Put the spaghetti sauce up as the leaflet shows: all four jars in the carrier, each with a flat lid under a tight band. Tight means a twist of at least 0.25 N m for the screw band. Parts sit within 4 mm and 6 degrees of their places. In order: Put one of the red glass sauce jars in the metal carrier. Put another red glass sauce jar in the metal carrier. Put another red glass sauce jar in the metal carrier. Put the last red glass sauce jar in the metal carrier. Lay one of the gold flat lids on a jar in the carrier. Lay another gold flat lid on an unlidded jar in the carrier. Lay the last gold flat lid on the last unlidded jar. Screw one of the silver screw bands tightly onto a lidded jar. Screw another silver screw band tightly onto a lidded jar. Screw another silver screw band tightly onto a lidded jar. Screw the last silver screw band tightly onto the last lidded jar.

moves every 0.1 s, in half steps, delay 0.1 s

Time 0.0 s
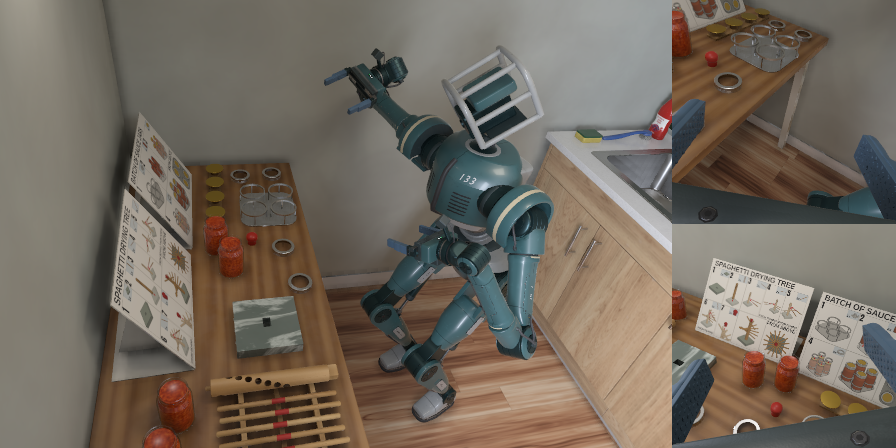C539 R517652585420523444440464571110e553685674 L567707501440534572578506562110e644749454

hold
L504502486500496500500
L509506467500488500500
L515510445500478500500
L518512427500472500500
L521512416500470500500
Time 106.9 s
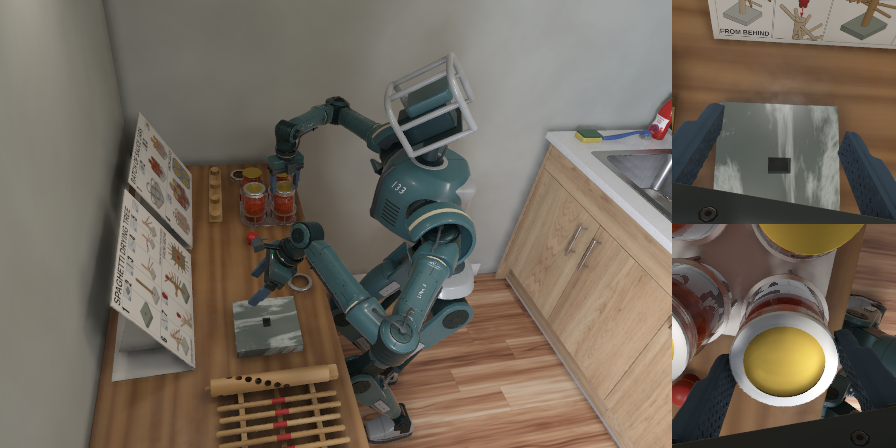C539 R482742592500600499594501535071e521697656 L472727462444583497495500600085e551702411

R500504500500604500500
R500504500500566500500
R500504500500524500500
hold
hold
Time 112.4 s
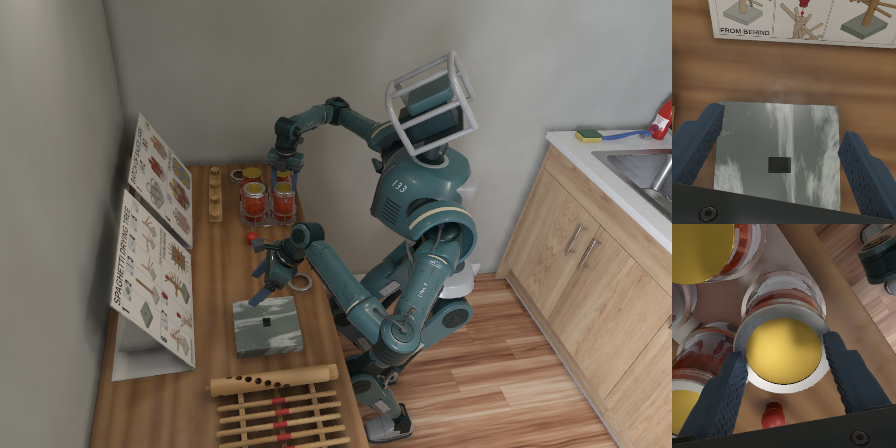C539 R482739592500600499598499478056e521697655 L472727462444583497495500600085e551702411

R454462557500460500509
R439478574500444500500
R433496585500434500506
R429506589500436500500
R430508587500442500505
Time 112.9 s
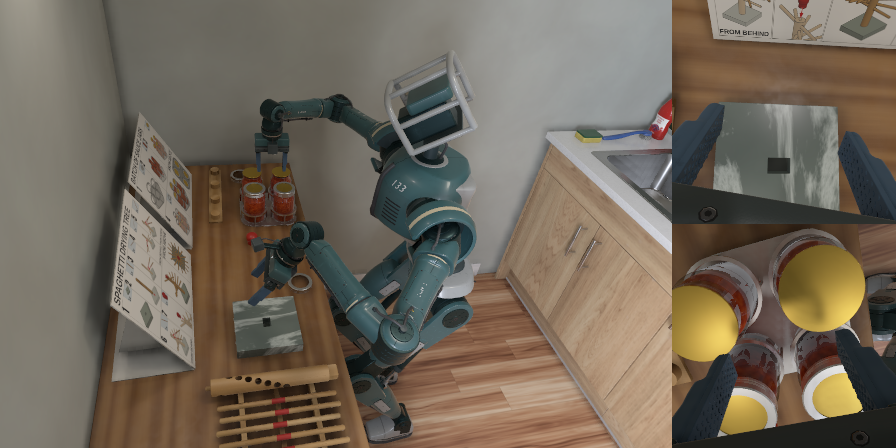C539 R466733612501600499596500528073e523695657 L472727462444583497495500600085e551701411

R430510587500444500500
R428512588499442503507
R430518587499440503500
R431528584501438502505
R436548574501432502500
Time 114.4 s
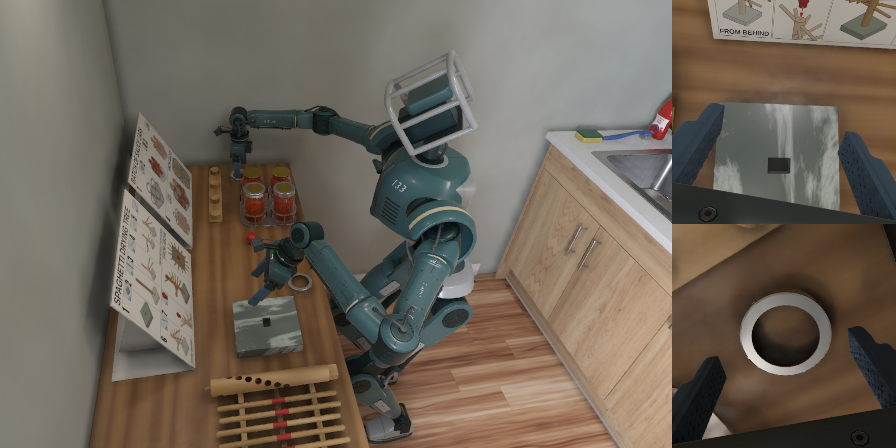C539 R437762647500600499508501600090e511703647 L472727462444583497495500600085e551701411

R498518501
R497534502
R497540502499500503500
R498534501
R500518500
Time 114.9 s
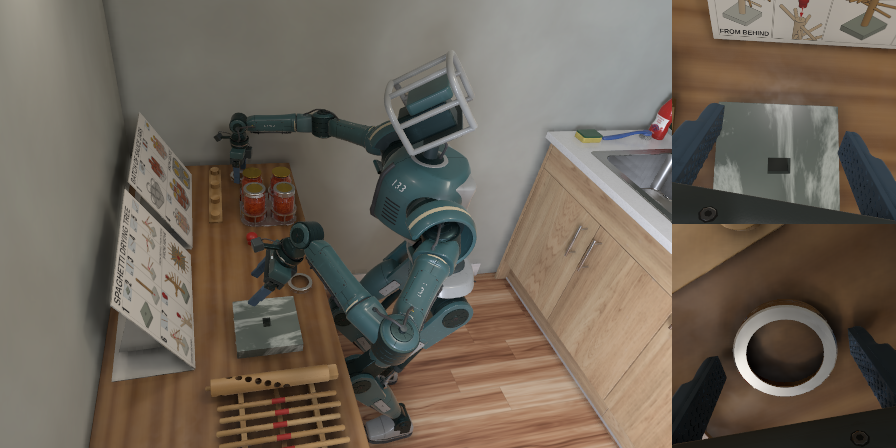C539 R436769647499600499508501600090e511705646 L472727462444583497495500600085e551701411

hold
hold
R500500500500500500470
hold
hold
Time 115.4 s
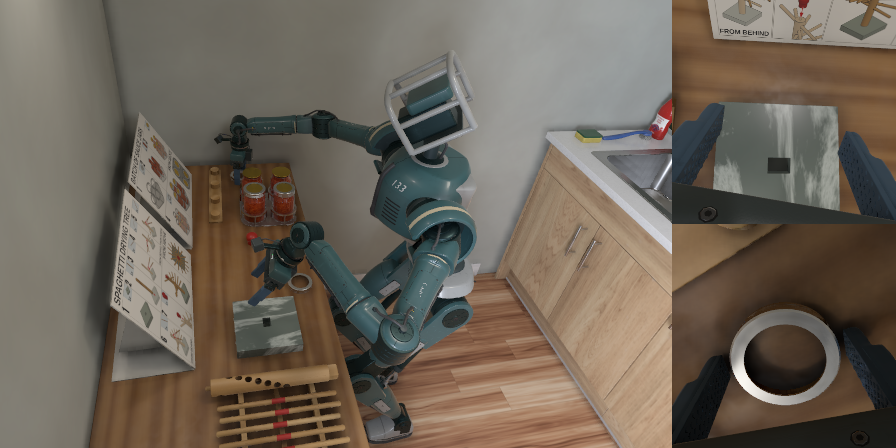C539 R436771647499600499508501600079e511706645 L472727462444583497495500600085e551701411

hold
hold
hold
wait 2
R500472500500476500500
R502444499500448500500
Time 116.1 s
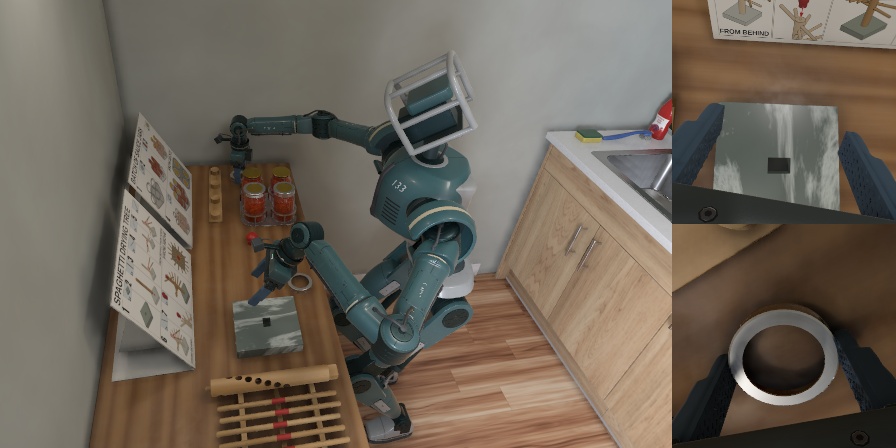C539 R436768647499600499501501600071e511705646 L471727462444583497495500600085e551701411

R509430495500422500500
R515430489499404498500
R521434484499396498500
R527440480500394500500
R532448475500394500500e527472526
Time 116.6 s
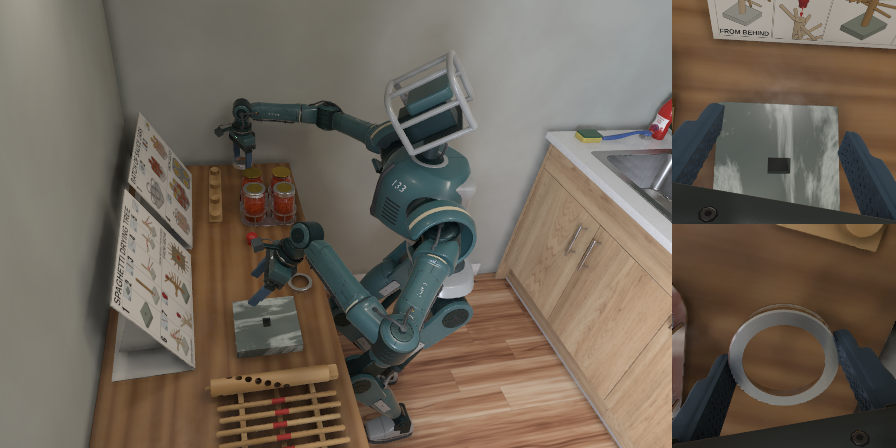C539 R441750644499600499423500564071e516699652 L472727462444583497495500600085e551701411

R537454472499394498500e525476523
R543460466499394498500
R548464463499394498500
R555470459499394498500
R557474455500394500500
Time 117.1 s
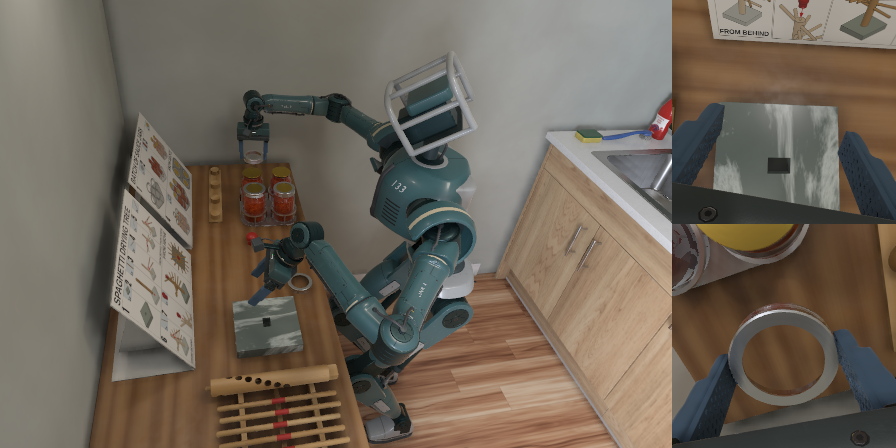C539 R453739634499600499405499469071e524694658 L472727462444583497495500600085e551702411

R557476455500394500500
R557480455499394498500
R552484458499394498500
R547486461499394498500
R541490467499402498500
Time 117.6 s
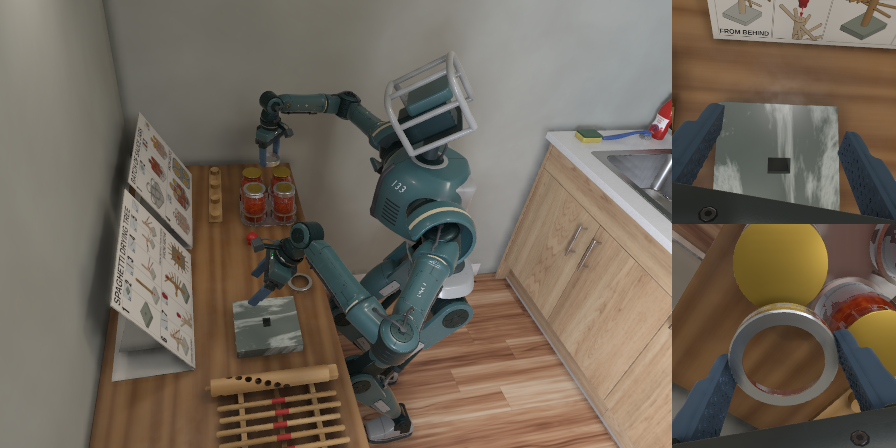C539 R467734624499600499465499406071e531693662 L472727462444583497495500600085e551702411

R539494471500410500500
R535504473500426500500
R532514475500444500500
R519512485499470498500
R507504496499492498500
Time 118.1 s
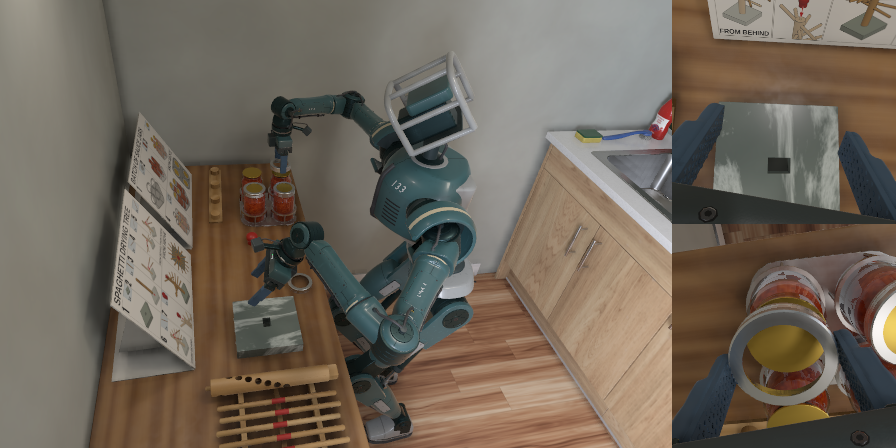C539 R477735616499600499534499406071e535693664 L472727462444583497495500600085e551702411

R500500500
hold
R499500498500498500500
R499508498500486500500
R502518499502476499500
R502522499502484499500
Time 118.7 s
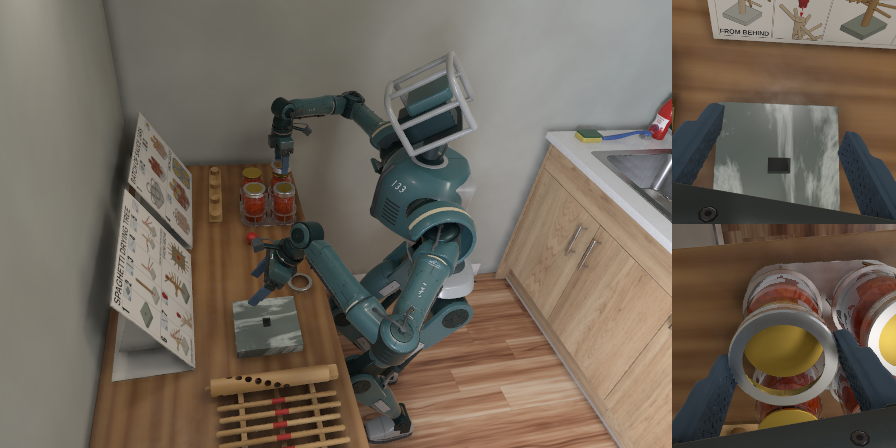C539 R477736616500600499541499409071e534694664 L472727462444583497495500600085e551702411

R500522500500494500500
R498522501
R500522500
hold
R501514502
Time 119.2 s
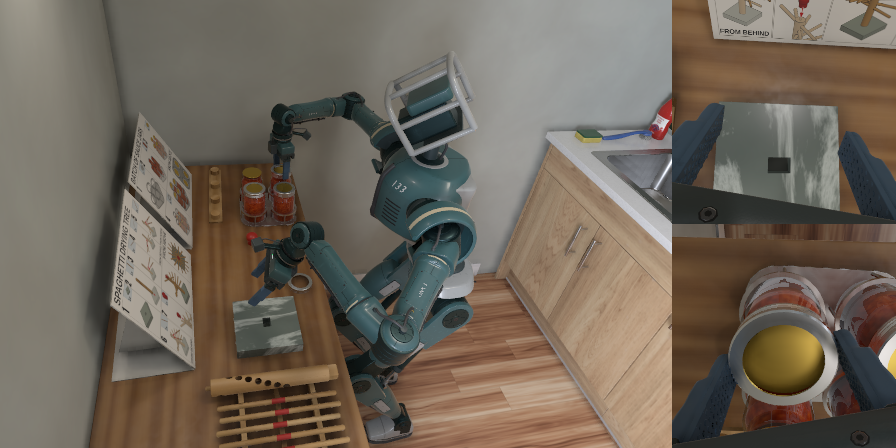C539 R477740616500600499546499411071e535694664 L472727462444583497495500600085e551702411

hold
hold
R500514500500546500500e501496502
R500514500500592500500e501492502
R500514500500608500500e503498501
R500514500500610500500
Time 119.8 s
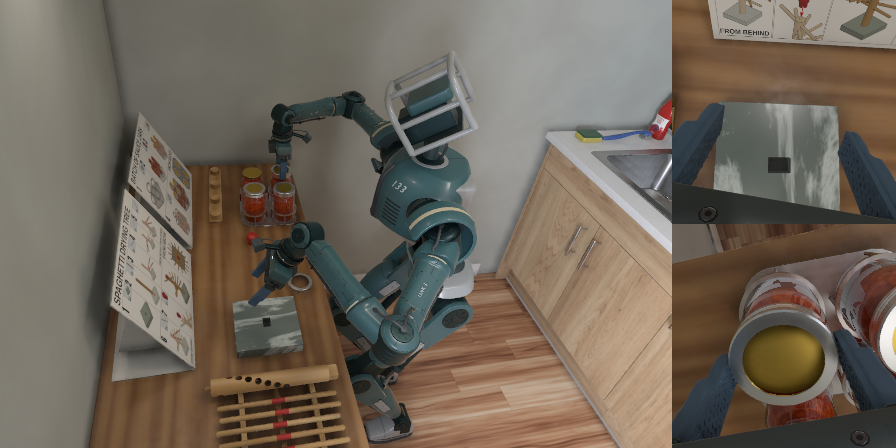C539 R477740616500600499504499400071e535693664 L472727462444583497495500600085e551702411

R500514500500610500500
R500514500500612500500
R500512500500610500500
R500512500500610500500
R500512500502612499500
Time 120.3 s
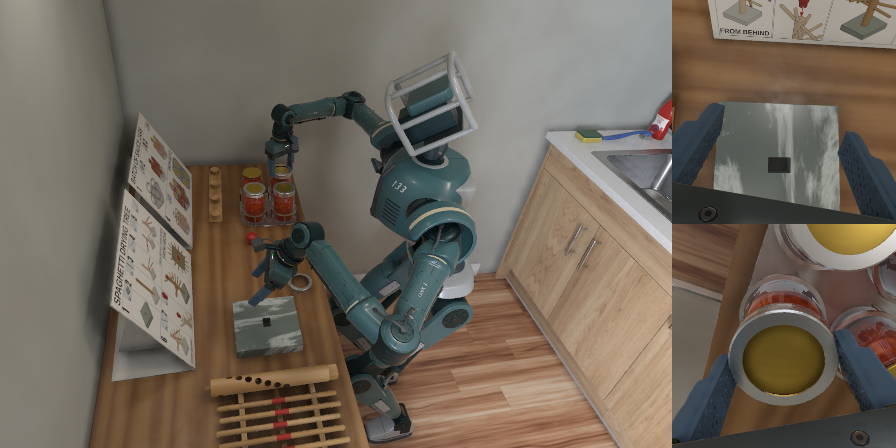C539 R477741616500600499423499436071e535694664 L472727462444583497495500600085e551702411

R500512500502610499500
R500512500500612500500
R500510500500612500500
R499510498502612499500
R499510498500612500500e497498499
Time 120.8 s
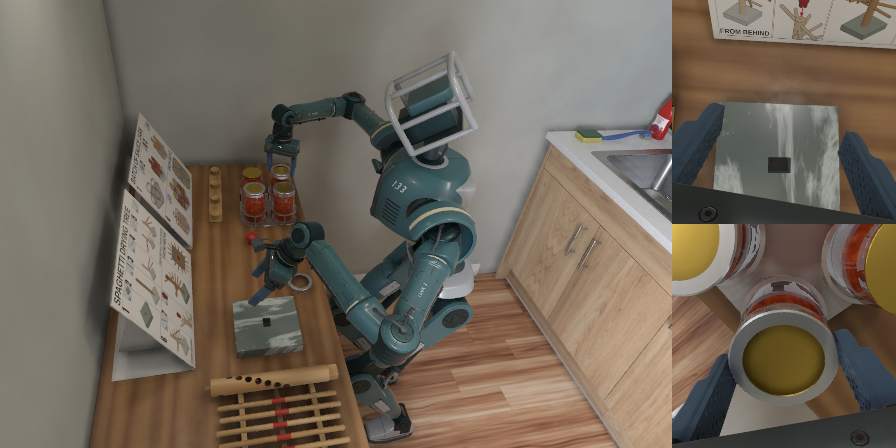C539 R477741616499600499409500542071e535694664 L472727462444583497495500600085e551702411

R500510500500612500500e500494500
R500510500502612499500
R498508501500610500500
R498508501500610500500
R498508501502610499500
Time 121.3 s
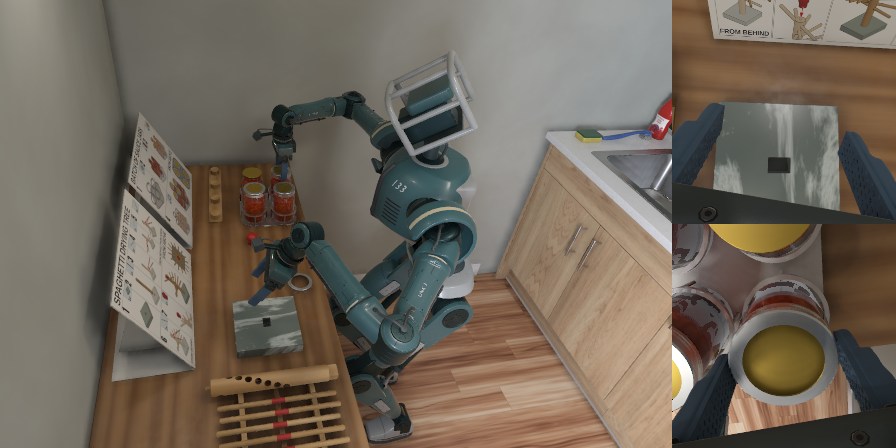C539 R477741616499600499490501599071e535694664 L472727462444583497495500600085e551702411

R500508500500612500500
R500508500500612500500
R498506501500612500500
R498506501500612500500
R501506502500610500500
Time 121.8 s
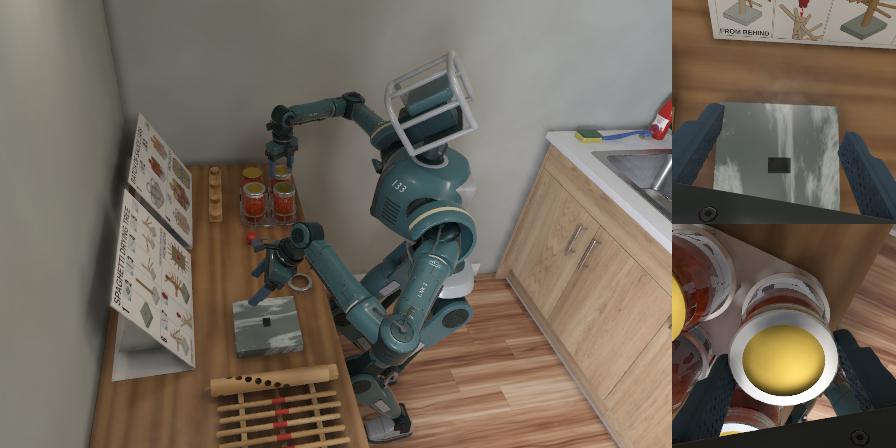C539 R477741616499600499580501560071e535694664 L472727462444583497495500600085e551702411

R501506502500610500500e501494502
R500506500500612500500
R500504500500610500500
R500504500500604500500
R500504500500568500500
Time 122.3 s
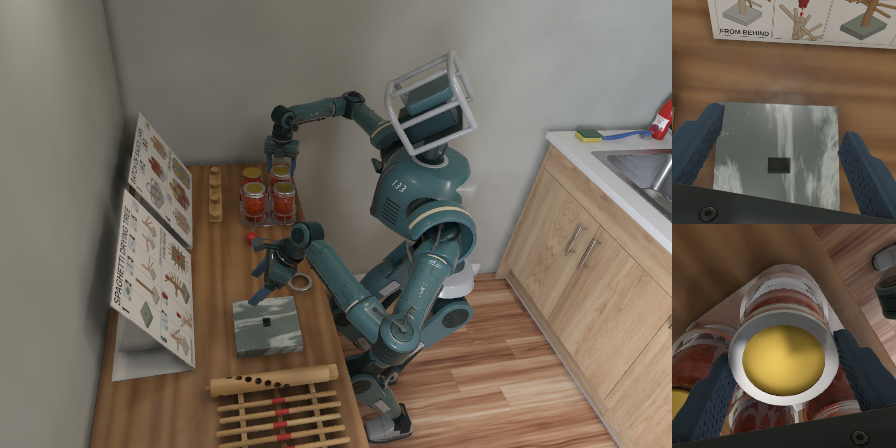C539 R477742616500600499593500463071e535694664 L472727462444583497495500600085e551702411

hold
hold
hold
R500504500500500500510
R500504500500500500509
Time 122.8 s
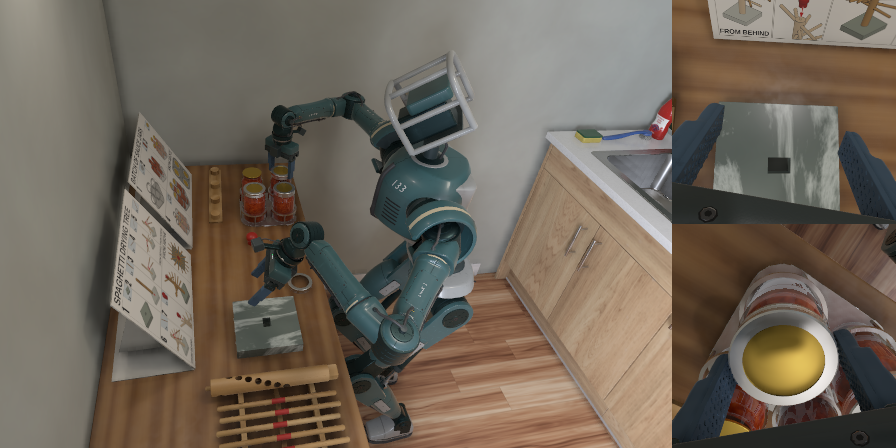C539 R477742616500600499584500446074e535694664 L472727462444583497495500600085e551702411

R500502500
hold
R500488500
R500468500
R500466500500476500500
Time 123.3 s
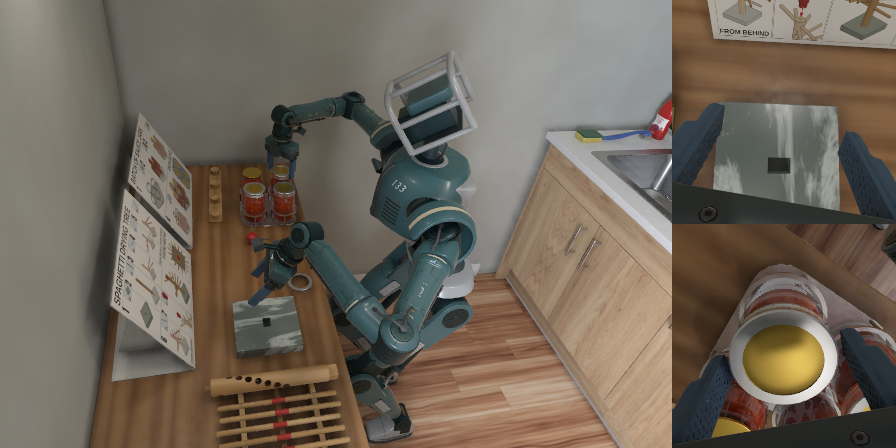C539 R477739616499600499584500446080e535693664 L472727462444583497495500600085e551701411

R500484500500434500500
R500496500500404500477
R500500500500394500500
R500500500500392500500
R500502500500392500500
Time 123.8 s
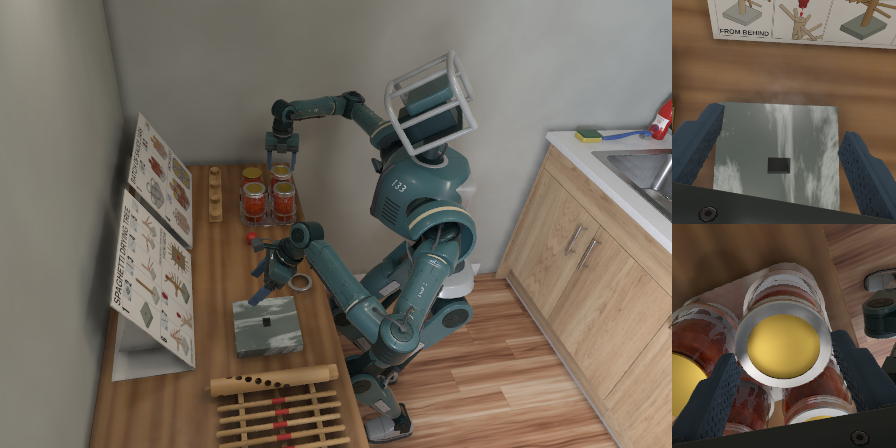C539 R477737616499600499597501526058e535694664 L472727462444583497495500600085e551701411

R500502500500392500500e498494501
R500500500500392500500
R500498500500390500500
R500500500500392500500
R500500500500390500500
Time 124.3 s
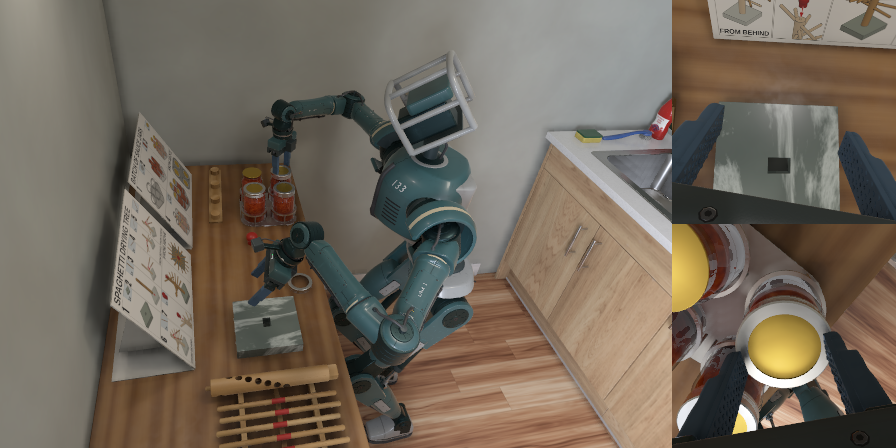C539 R477737616500600499529501596057e534693664 L472727462444583497495500600085e551702411

R500500500500390500500
R500500500500392500500
R500500500500392500500
R500508500500416500500
R500520500500460500500
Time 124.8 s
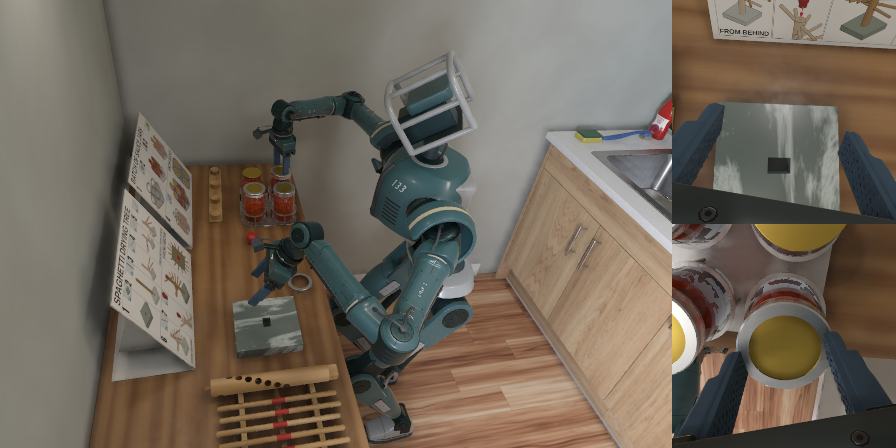C539 R477737616500600499438500579057e534694664 L472727462444583497495500600085e551702411

R501522502500510500500
R500516500500558500500
R500516500501586497500e500496500 Le498500501
R501516502501594497500
R501516502500596500500
